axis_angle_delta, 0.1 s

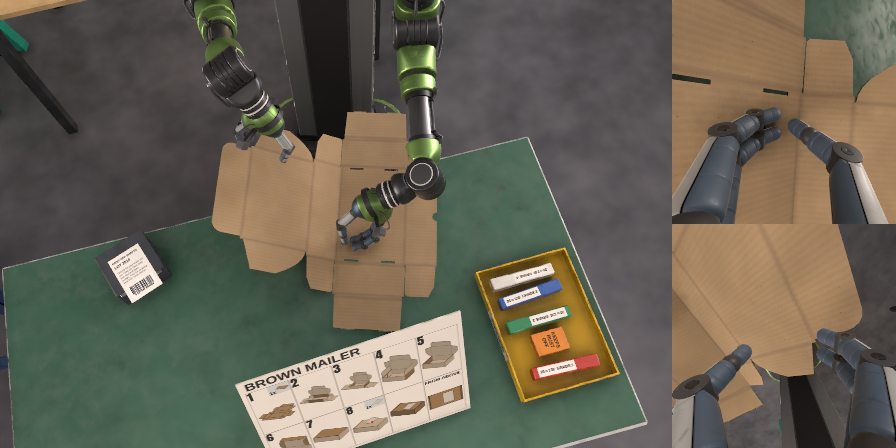R 355 -88 959, 7 -10 -99, -37 -93 7, 72, tips 0 -45 146, 12 44 147, -12 44 147. L 507 111 825, 41 -40 -82, 0 -90 43, 6, tips 0 13 145, 12 -12 147, -12 -10 145. Base. Camera 1007 178 2210, -36 -7 -93, -9 100 -4

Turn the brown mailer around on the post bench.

right position: -5.0 -5.2 -1.0; rotation: -0.38 0.65 -0.66 6.8; gripper: 7.2; index: 0.0 0.1 0.0; middle: 0.0 0.1 0.0
left position: 0.0 -0.1 -0.3; rotation: -0.88 0.45 0.16 0.1; gripper: 1.0; thumb: 0.0 0.0 0.0; index: 0.0 0.0 0.0; middle: 0.0 -0.6 0.3
base: 0.0 0.0 0.0
